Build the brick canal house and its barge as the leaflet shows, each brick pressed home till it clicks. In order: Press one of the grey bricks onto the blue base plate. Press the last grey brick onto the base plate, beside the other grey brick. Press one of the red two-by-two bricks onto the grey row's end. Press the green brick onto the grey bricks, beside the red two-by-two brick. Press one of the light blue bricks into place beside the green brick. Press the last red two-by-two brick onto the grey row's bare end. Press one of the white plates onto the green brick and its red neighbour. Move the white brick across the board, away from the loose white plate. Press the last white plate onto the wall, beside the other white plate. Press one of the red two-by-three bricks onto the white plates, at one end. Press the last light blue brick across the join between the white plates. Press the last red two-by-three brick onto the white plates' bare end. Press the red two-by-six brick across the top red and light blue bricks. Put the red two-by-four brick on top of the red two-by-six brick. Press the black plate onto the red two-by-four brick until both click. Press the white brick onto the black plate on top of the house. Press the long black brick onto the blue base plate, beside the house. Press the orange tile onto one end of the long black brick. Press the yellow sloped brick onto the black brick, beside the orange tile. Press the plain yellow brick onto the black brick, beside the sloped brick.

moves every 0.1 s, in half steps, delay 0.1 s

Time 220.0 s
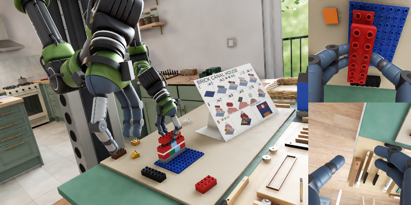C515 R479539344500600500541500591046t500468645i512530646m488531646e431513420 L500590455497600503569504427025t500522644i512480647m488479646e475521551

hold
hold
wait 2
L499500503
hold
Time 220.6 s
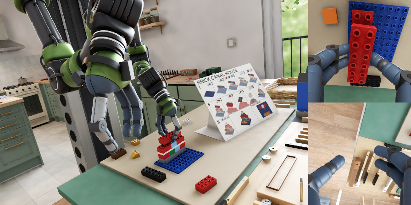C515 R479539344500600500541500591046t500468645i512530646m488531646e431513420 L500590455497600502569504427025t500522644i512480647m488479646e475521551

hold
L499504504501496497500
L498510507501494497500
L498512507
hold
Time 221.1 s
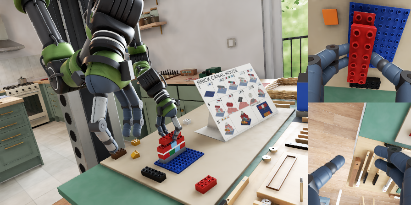C515 R478539344500600500541500591046t500468645i512530646m488531646e431513420 L500591455498600503570504429025t500522644i512480647m488479646e475521551

L500504500500498500500
L499502498
L499504498
L499506498
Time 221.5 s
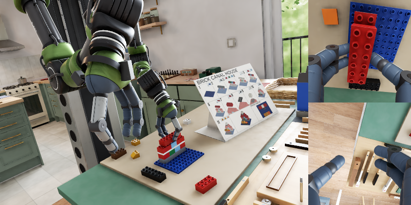C515 R478539344500600500541500591046t500468645i512530646m488531646e431513420 L500592455498600503571504430025t500522644i512480647m488479646e475521550

L500512500
L498518501
L499524503
L499528503t500476490i500521492m500520493
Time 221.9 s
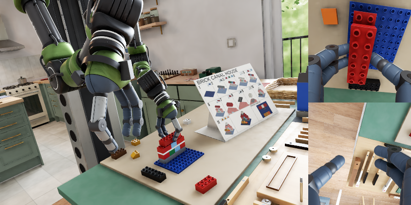C515 R478539344500600500541500591046t500468645i512530646m488531646e431513420 L500592455498600503571503430025t500521644i512479646m488479646e475521550

L499528503
L499524503
L499512503
L499502503
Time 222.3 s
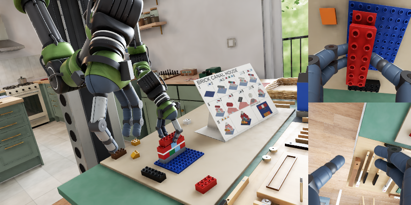C515 R478539344500600500541500591046t500468645i512530646m488531646e431513420 L500594455498600503571503430025t500520644i512479646m488478646e475521550

hold
L499502503
hold
hold
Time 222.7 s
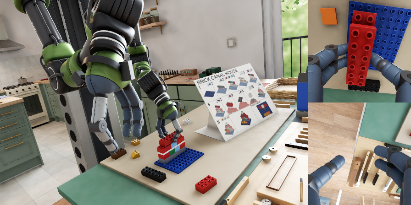C515 R478539344500600500541500591046t500468645i512530646m488531646e431513420 L500593455498600503571504430025t500520644i512479646m488478646e475522550

L499508503
L499514503
L499520503
L497526503
L498528505503500501500
L496526506503500503500
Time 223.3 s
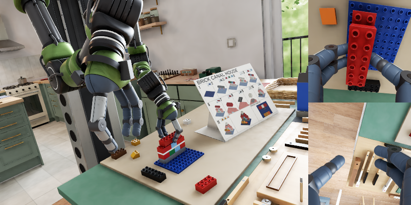C515 R478539344500600500541500591046t500468645i512530646m488531646e431513420 L500594455498600503571503430025t500520644i512478646m488478646e475521550

hold
hold
L499510504497500499500
L501510502496500495500
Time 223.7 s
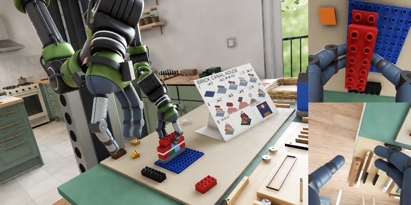C515 R479539344500600500541500591046t500468645i512530646m488531646e431513420 L500596455497600504571505430025t500520644i512479646m488478646e475522549

L501510502496500495500
hold
L501500502500500500500
L499488503503500501500
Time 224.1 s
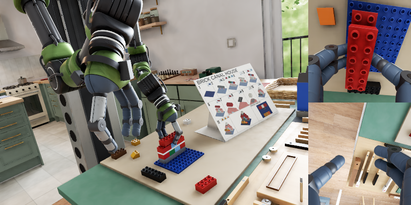C515 R478539344500600500541500591046t500468645i512530646m488531646e431513420 L500596455499600502571502429025t500520644i512479646m488478646e475521550

L499488503
hold
hold
hold
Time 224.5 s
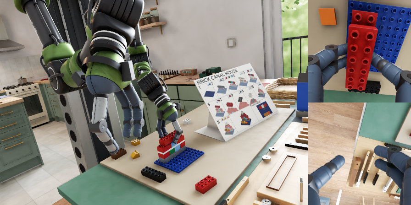C515 R479539344500600500541500591046t500468645i512530646m488531646e431513420 L500594455498600503571504430025t500521644i512479646m488478646e475522550

L499496503
hold
hold
hold
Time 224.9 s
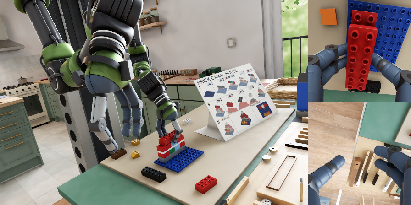C515 R478539344500600500541500591046t500468645i512530646m488531646e431513420 L500594455498600503571503429025t500521644i512479646m488478646e475521550

Lt500484494i500514496m500513496
Lt500496499i500503499m500503499
Lt500501500i500499500m500499500
Lt500502500i500498500m500498500
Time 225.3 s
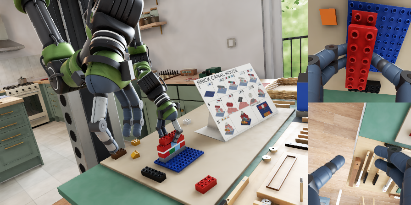C515 R479539344500600500541500591046t500468645i512530646m488531646e431513420 L500594455498600503571503430026t500521644i512478647m488478647e475521550

Lt500503500i500497500m500497500
Lt500503500i500497500m500496500
Lt500503500i500497500
Li500497500
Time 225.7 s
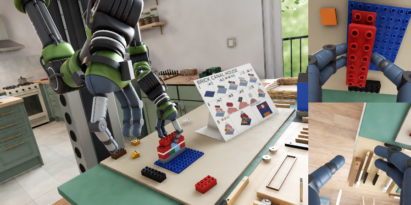C515 R478539344500600500541500591046t500468645i512530646m488531646e431513420 L500594455498600503571503429033t500525644i512475647m488474647e475521550

Lt500503501
hold
L499494503
L499478503t500502500
L499462503
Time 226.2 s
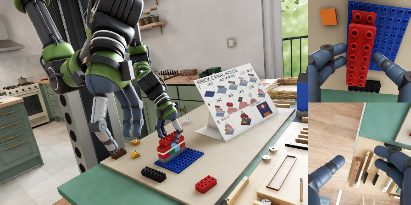C515 R479539344500600500541500591046t500468645i512530646m488531646e431513420 L500593455498600503571503429039t500528645i512472647m488472647e475521550

L499452503t500501500
L499454503
L499468503
hold
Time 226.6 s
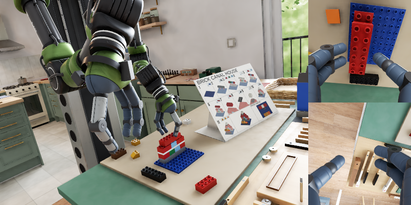C515 R478539344500600500541500591046t500468645i512530646m488531646e431513420 L500586456498600503571503429040t500530645i512472647m488472647e475521551

hold
hold
Lt500495500i500506500m500505500
hold
Lm500505500
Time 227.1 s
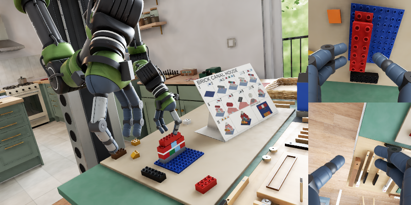C515 R479539344500600500541500591046t500468645i512530646m488531646e431513420 L500585455498600503571503429036t500527645i512474647m488474647e475521551

Lt500495500i500506500m500505500
Li500506500m500505500
Lt500496500i500506500m500505500
Lt500496500i500506500m500505500
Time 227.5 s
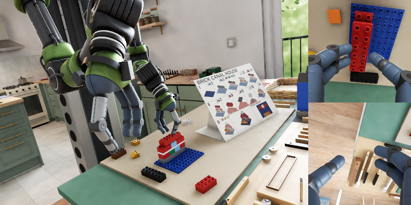C515 R479539344500600500541500591046t500468645i512530646m488531646e431513420 L500585455498600503571503429024t500522645i512481647m488480647e475521551

Lt500496500i500506500m500505500
Lt500496500i500506500m500505500
Lt500496500i500506500m500505500
Lt500496500i500506500m500505500
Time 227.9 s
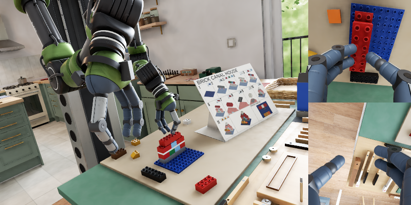C515 R479539344500600500541500591046t500468645i512530646m488531646e431513420 L500585455498600503571503429014t500518645i512488647m488485647e475521551

Lt500496501i500506500m500505500
Lt500496501i500506500m500506500
L496500501t500495500m500506500
L483500487t500494500m500506500
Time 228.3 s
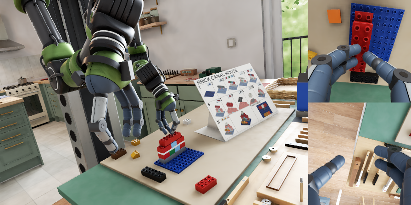C515 R479539344500600500541500591046t500468645i512530646m488531646e431513420 L500585455498600503571503430003t500513646i512494647m488491647e475521551

L470504475t500494499
L472510476t500497499i500502499m500502499
L485516486t500490495i500507496m500508496
L495524498t500484491i500513493m500513493
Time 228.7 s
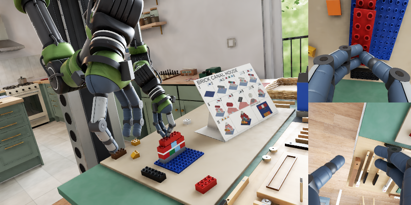C515 R479539344500600500541500591046t500468645i512530646m488531646e431513420 L496586452499600503571503429000t500507645i512496647m488496647e476522549

L498530501t500481489i500515492m500515492
L498536505t500484491m500514493
L496542508501500502500t500482490i500519490m500517491
L498536507t500484491i500517493
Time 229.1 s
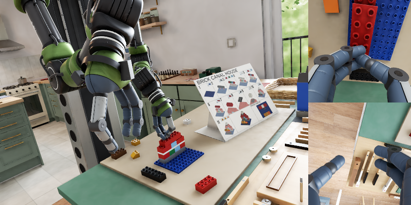C515 R478539344500600499541500591046t500468645i512530646m488531646e431513420 L495589451499600503571503429000t500501641i512500643m488500644e477522547

L500532506t500486492i500515494m500513493
L501518504t500490495i500511497m500509496
L503502503t500493498i500508499m500506498
L503486503t500497500i500504500m500503499
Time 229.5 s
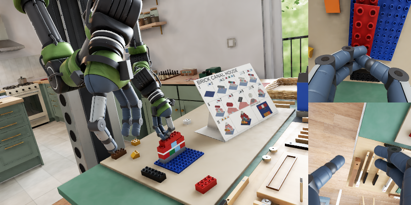C515 R478539344500600499541500591046t500468645i512530646m488531646e431513420 L495589451499600503571503430000t500501641i512502643m488501644e477522547

L507474508t500501501i500502501m500501500
L533476535t500501501i500499500m500500499
L557486560i500500499m500501499
L552502558t500499500m500502499
